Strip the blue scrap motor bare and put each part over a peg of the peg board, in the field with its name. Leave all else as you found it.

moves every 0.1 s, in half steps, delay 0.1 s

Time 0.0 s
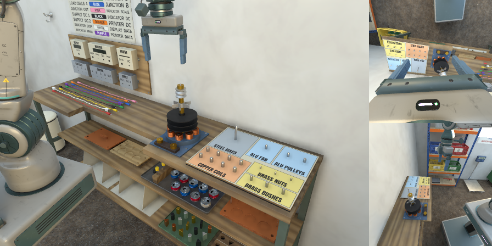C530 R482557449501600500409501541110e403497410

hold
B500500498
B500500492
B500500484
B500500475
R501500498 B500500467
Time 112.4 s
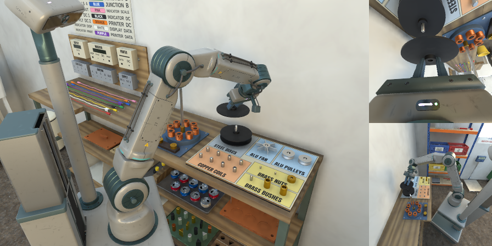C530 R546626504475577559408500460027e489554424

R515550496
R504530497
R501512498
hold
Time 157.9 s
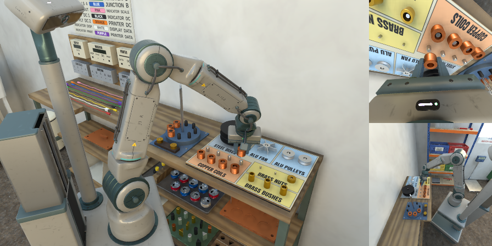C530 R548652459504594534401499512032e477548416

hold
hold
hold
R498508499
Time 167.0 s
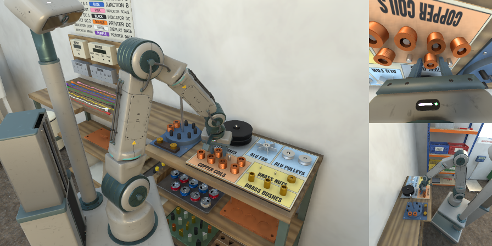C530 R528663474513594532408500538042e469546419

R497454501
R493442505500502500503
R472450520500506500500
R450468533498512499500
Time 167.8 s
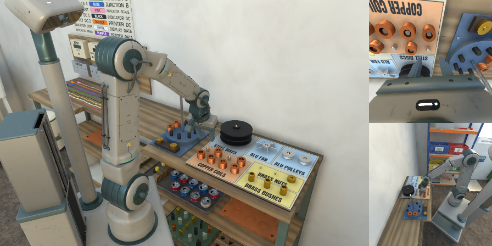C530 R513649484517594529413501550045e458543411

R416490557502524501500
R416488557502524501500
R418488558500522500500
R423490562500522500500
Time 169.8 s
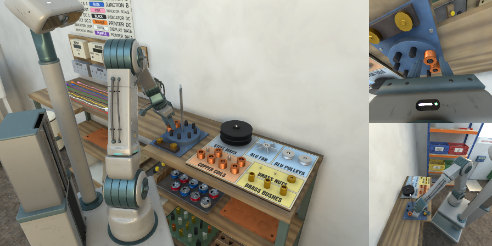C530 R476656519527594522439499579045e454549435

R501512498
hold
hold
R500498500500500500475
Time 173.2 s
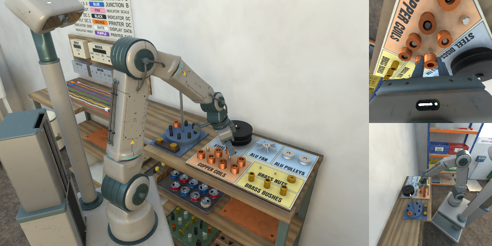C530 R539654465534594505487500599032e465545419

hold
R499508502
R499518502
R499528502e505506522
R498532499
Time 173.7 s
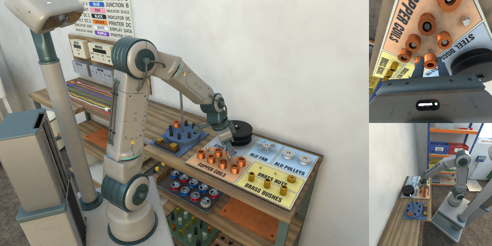C530 R539656466534594505487500599032e466546420

R498530499
R500524500500500500510
R500512500
hold
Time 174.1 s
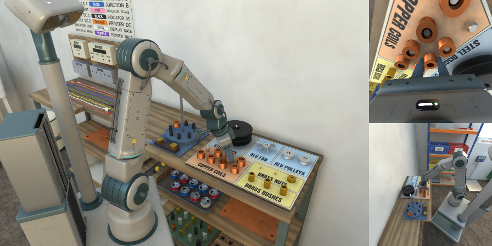C530 R539662466534594505487500599032e467547424

hold
R500500500
hold
hold
R500488500
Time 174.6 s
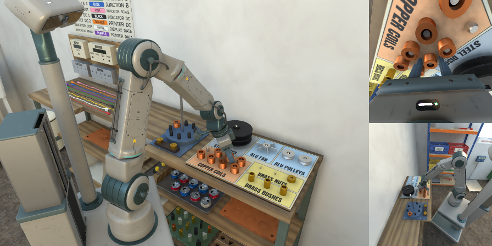C530 R539662466534594505487500599042e467547425

R500474500
R497454501
R490442506500500500503
R467450517499498497500
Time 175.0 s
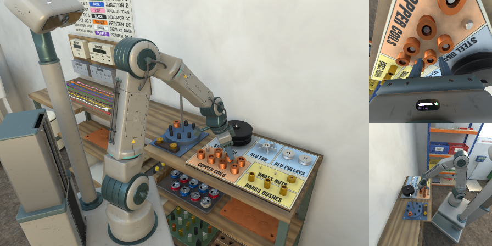C530 R538655466534594505487500599042e464545419

R443470530500496496500
R422484540501496494500
R413490544501496494500
R410492547501496494500
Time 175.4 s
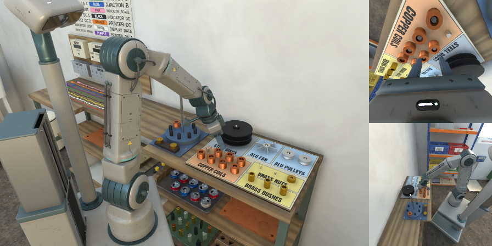C530 R527649472536593506485500599045e459544415

R409492549500496496500
R409490549500496496500
R409490549503496495500
R409492549503496495500
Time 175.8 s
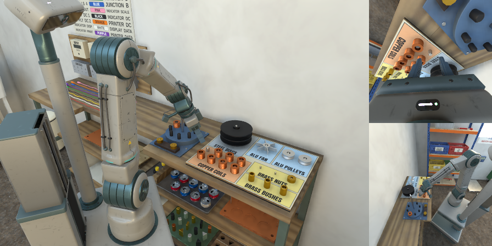C530 R508647482540591507482500598045e455543413

R411492550500496496500
R415492559500494496500
R424492567503494495500
R440490580503496495500
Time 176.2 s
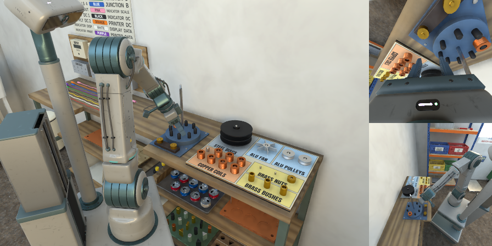C530 R489645493544589509478500598045e452544416

R459492591501496494500
R487494598500496496500
R509498598502496496500
R521508588
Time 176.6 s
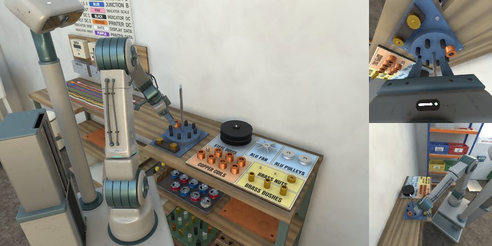C530 R480644512547587511476501597045e451547430

R519520574502498496500
R514526545
R505524518
R501514503
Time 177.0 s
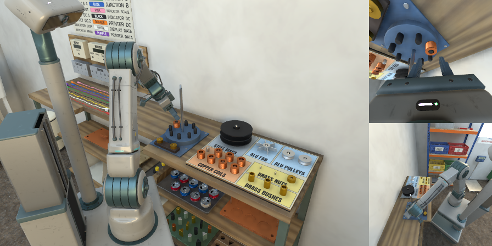C530 R483647528549586512474501597045e452553444

hold
hold
hold
hold
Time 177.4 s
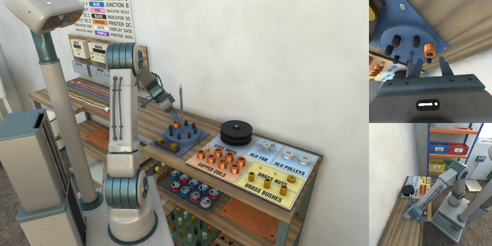C530 R483649528549586513474500597045e452554445

hold
R501506498
R501516498502500501500
R500528500
R500534500
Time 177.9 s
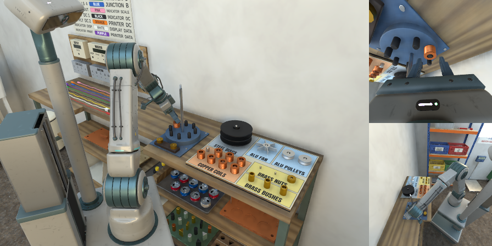C530 R484652528548586513474499597045e452554446

R500530500
R500522500
R500512500
hold
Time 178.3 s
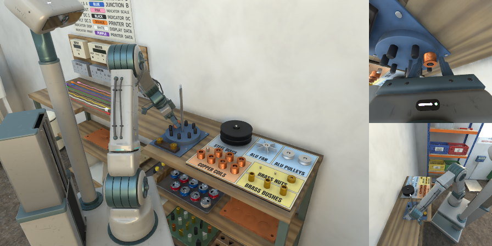C530 R483657528548586514474499597045e451556449

hold
R501498498500500500475
hold
hold
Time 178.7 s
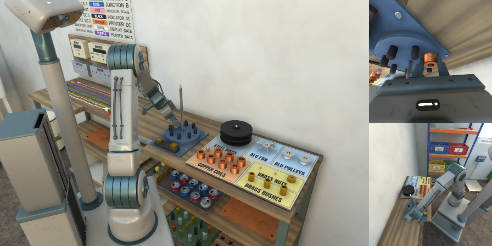C530 R484657528548586513474499597033e451556449

hold
R500498500
R500488500
R498474499
R499450497
R499434493
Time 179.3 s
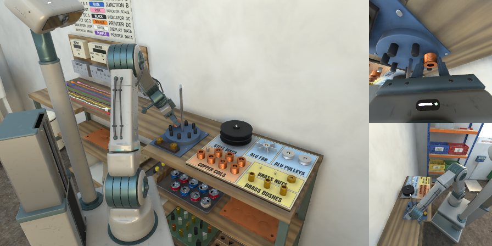C530 R483655528548586513474499597033e451555448

R494440472
R486460446500502500500
R481482421500504500500
R480496405500504500500
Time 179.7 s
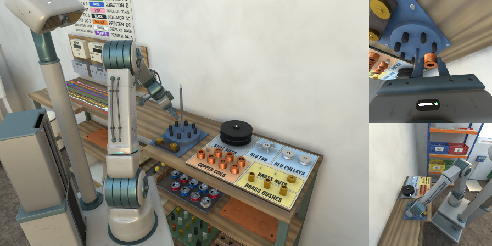C530 R482643522548586514475499597033e451550438

R497502398500506500500
R518504400498506499500
R548504412497506501500
R571504428499508502500
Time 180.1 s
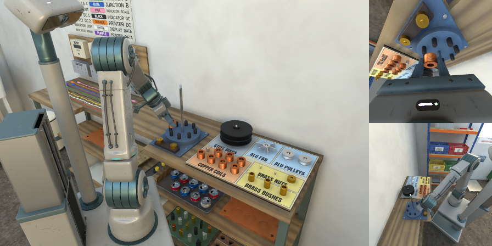C530 R481643502549586512478499598033e450545421

R590504444499508502500
R595506456498506499500
R599506462498506499500
R596508465500506500500
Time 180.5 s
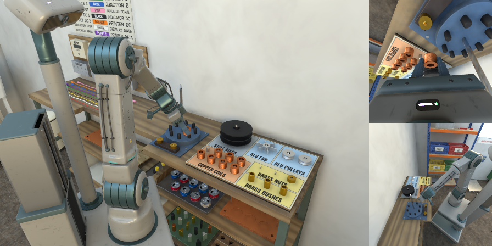C530 R499645489549587509483500599033e453543414

R581522471
R562536477501504498500
R535536488
R513528495
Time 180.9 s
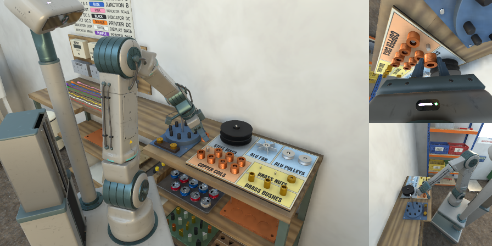C530 R517649482549587507486500599033e456544417

R501516498
hold
hold
R500498500
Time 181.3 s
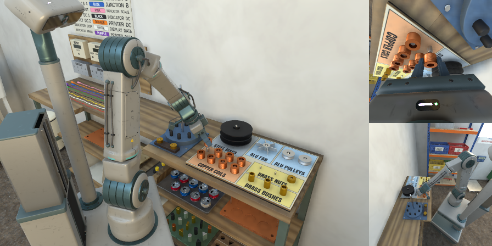C530 R518654482550587507487500599033e457545420

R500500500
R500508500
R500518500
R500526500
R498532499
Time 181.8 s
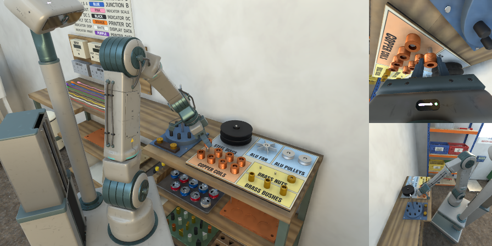C530 R518655482550586507487499599033e458545421

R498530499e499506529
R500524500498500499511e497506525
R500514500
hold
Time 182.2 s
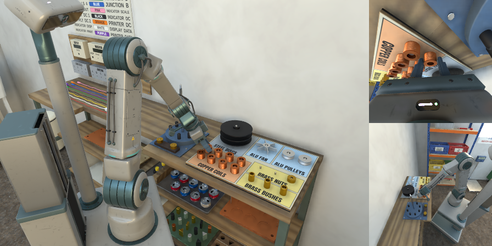C530 R518661482550586507487500599042e458546427

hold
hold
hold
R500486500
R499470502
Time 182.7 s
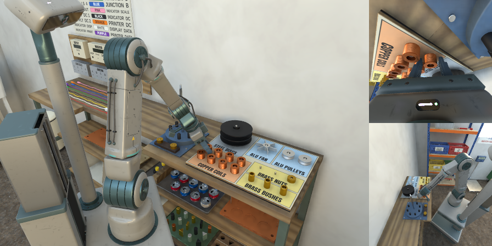C530 R518662482550586506487500599042e458546426

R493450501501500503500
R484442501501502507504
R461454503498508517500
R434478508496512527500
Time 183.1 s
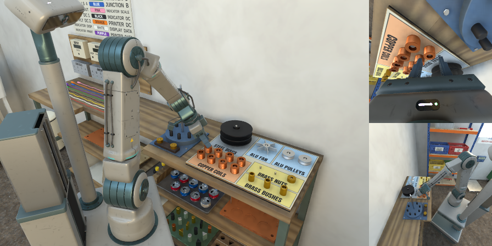C530 R517653482548587506487500599045e457545419

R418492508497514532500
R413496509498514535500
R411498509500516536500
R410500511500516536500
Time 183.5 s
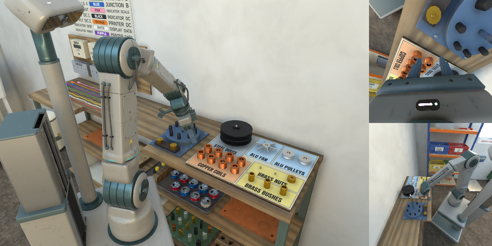C530 R501649483528596501497500600046e455544416

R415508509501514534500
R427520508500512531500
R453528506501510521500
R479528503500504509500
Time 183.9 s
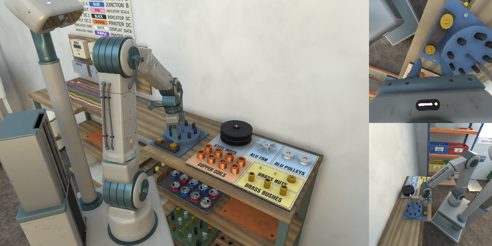C530 R481652486502600500508500600046e455544418

R496516500
R500506500499500502500
hold
hold
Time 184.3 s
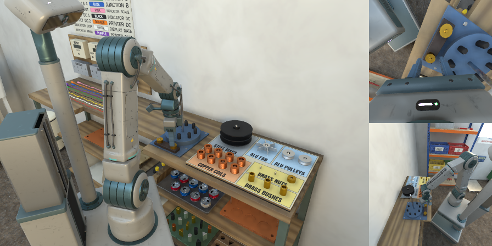C530 R480655486500600500509500600046e456545420

R501512498
R501524498503500499500
R500528500
R500526500
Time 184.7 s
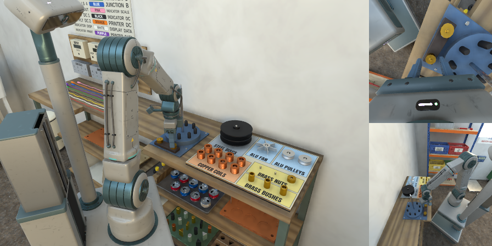C530 R480658486500600500509500600046e456545421

R500516500
R500506500
hold
R500500500500500500470
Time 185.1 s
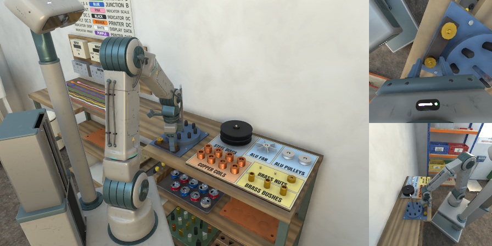C530 R480661486500600501509499600046e457545423

hold
hold
hold
R500500500500494500500
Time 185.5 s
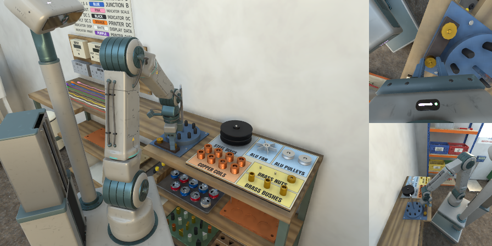C530 R480661486500600501509499600028e457545423

R500500500500458500500
R500500500500418500500
R500500500500398500500
R500500500500394500500
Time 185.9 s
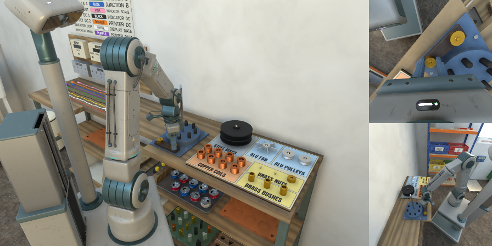C530 R480661486500600501471499596028e457545423

R500500500500394500500
R500500500500396500500
R500500500500396500500
R500500500500396500500
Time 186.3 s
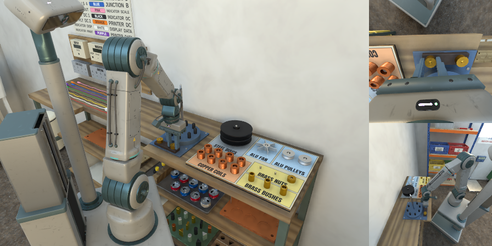C530 R480661486500600501408500539028e459545422

R500500500500396500500
R499500502500396500500
R499500502500396500500
R499500502500396500500
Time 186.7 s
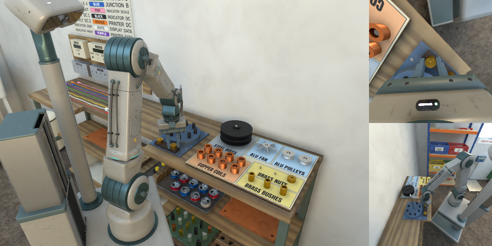C530 R480661486500600501404500473028e460545422

R499500502500396500500e498500499
R499500502500394500500
R497500501502394501500
R497500501502396501500
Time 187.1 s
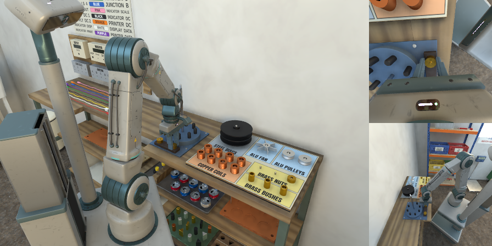C530 R480661486500600501459501409028e460546422

R497498501500396500500
R498498499500396500500
R498498499500396500500
R498498499500396500500
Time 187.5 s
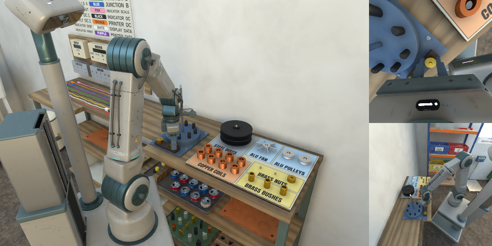C530 R480661486500600501524500403028e461546421

R498498499502396501500
R498498499502402501512
R498498499500432500500
hold
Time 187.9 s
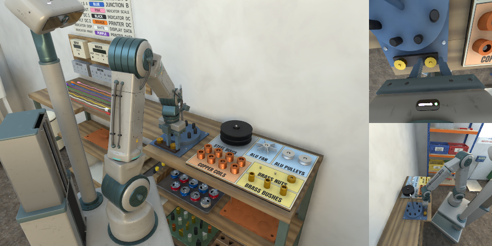C530 R480661486500600501582500443040e462546421

R500502500500534500500
R500502500500584500500
R500500500500608500500
R500498500500614500500
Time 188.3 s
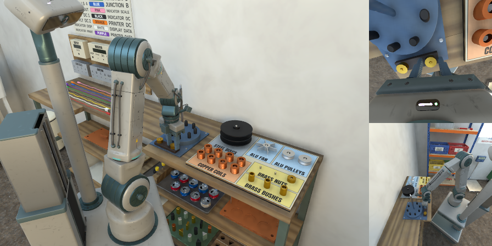C530 R480661486500600501559500419040e462546421

R500498500500614500500
R500500500500612500500
R500500500500612500500
R500500500500614500500
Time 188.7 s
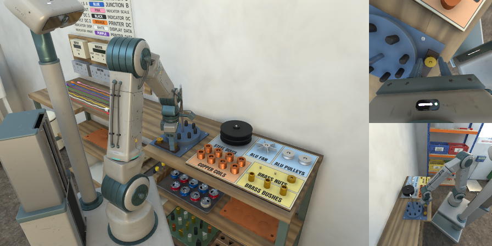C530 R480661486500600501480501402040e461546421

R500500500500614500500
R500500500500612500500
R501500498500612500500
R501500498500614500500
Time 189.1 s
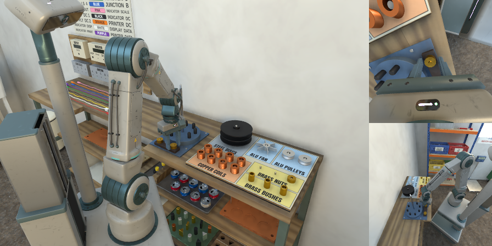C530 R480661486500600501414501449040e460546422

R500500500500614500500e488498505
R500500500500612500500
R500500500500612500500
R503500499500612500500
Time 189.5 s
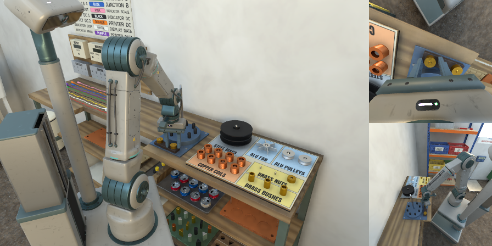C530 R480661486500600501405500530040e458545422

R500500500500612500500
R497500501502614501500
R500500500502614501500
R501498498500612500500
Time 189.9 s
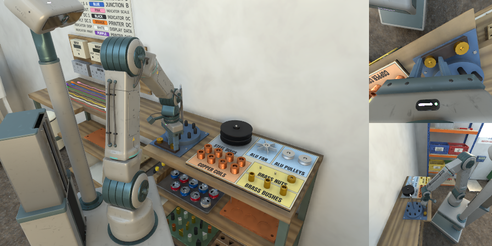C530 R480661486500600501459499591040e457545423

R500500500500612500500
R500500500500614500500
R500500500499614502500
R500500500500612500500
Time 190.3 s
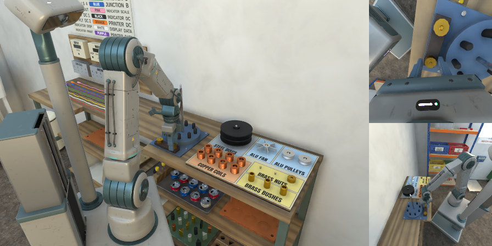C530 R480661486500600501540499592040e456545423

R500500500500612500500
R500498500500612500500
R500500500500614500500
R500500500500606500476
